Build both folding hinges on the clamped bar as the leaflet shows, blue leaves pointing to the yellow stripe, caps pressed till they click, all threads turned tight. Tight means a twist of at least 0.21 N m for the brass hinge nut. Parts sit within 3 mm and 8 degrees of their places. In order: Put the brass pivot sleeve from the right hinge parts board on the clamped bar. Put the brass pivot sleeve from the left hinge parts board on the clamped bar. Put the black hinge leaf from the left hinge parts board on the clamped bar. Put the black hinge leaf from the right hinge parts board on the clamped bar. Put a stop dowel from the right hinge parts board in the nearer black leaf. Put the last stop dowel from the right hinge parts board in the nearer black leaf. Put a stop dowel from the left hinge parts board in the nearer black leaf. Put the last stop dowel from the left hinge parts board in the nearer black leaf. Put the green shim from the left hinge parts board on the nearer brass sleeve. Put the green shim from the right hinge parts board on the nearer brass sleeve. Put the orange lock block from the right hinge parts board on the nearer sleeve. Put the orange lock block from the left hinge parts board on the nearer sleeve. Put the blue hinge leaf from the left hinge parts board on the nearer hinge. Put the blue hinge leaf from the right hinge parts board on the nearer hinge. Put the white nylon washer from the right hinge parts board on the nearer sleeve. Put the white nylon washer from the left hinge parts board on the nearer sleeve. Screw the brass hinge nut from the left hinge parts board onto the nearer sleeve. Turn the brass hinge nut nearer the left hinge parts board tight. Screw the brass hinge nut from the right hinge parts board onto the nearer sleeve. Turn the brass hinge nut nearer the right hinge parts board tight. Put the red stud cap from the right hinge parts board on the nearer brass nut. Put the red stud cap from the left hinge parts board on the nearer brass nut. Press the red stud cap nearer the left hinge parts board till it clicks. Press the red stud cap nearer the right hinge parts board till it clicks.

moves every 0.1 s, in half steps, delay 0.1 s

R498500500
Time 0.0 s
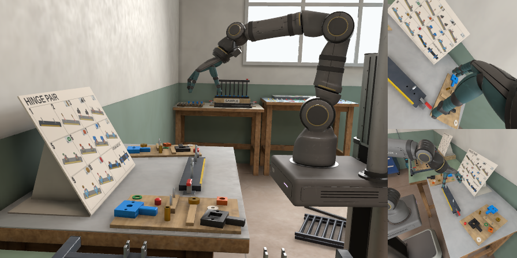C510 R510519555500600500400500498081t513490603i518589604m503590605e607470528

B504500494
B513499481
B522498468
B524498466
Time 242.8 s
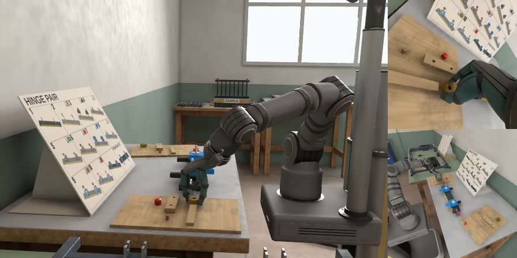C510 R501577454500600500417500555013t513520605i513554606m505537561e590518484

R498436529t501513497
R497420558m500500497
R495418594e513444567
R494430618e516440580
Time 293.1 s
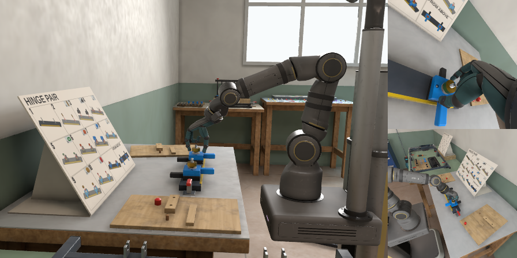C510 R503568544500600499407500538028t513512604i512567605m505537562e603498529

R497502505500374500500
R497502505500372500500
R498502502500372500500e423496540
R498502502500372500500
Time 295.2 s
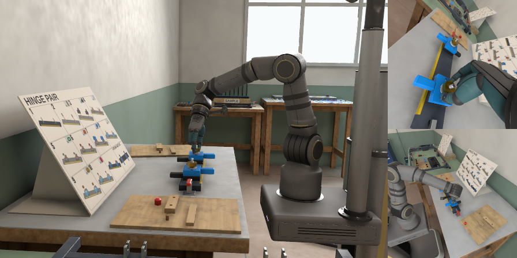C510 R503568545500600500460500408015t513520604i513557605m505537562e573499529

Ri500501500
Rt500504499i501494498
Rt501519494i503479492m500500498
Rt503532486i506466483m500500497
Rt505537481i508463479
Rm500500497
hold
Rm500500497
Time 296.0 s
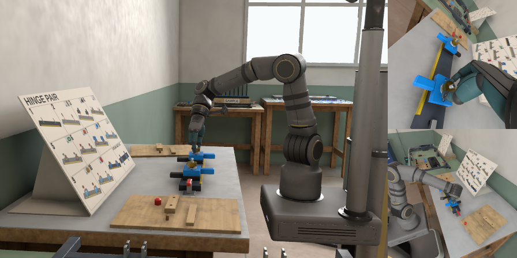C510 R503568545500600500460500408010t513523604i513555605m505537559e573499529

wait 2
Rm500500498
R498498500500508500500
R500498502502530500500
R500502502502558498500m500500498
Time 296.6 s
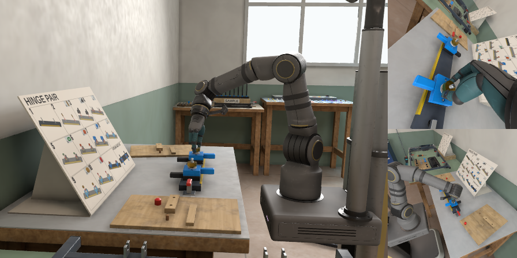C510 R503568545500600500459500409010t513523604i513555605m505537555e573499529

R500502502500586500500
R498500502498604502500
R498498502501616504500
R498498502501620504500
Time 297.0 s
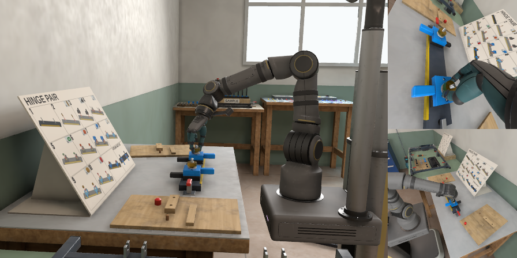C510 R503568545502600500427501432010t512524604i513555605m505537553e592498545

R500498502500622502500
R500498502500620502500
R500498502500620502500
R500500502500620502500
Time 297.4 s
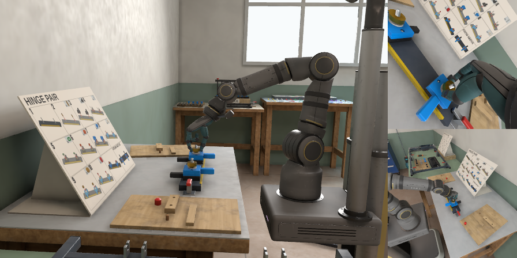C510 R503568545500600500400500494010t513524604i513555605m505537553e603499539

R500500502500622502500
R500500502500622500500
R500500502500622500500
R500500502500622500500
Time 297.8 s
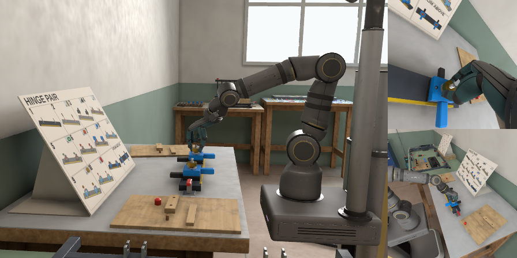C510 R503568545500600500419500558010t513524604i512555605m505537553e601498526

R500498502500622502500
R500498502502622502500
R500498502502622500500
R502498502502608500500
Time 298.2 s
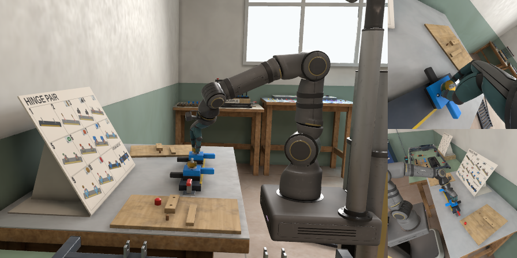C510 R503568545499600500474500597010t514524604i513555605m505537553e587497528

R502498500500572500500
hold
hold
hold
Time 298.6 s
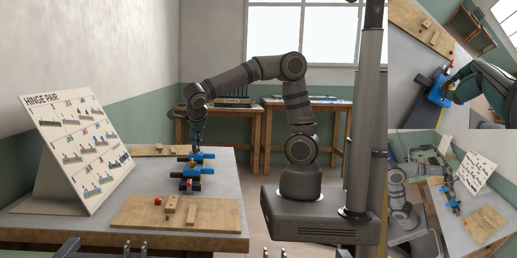C510 R503568545499600501522499598010t514524604i513555605m505537553e574498533

hold
Rt501523491i504476490m500501500
R500500500t500504499i501496499m500501500
Rt500499500i499501500m500499500
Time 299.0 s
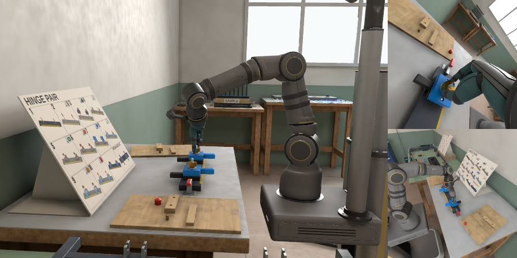C510 R503568545499600501523499597010t515524604i514555605m505537553e574499533

Rt500499500i496501500m500499500
Rt501498500i498501500
Ri499501500
Rt500492500i500507500m500500503
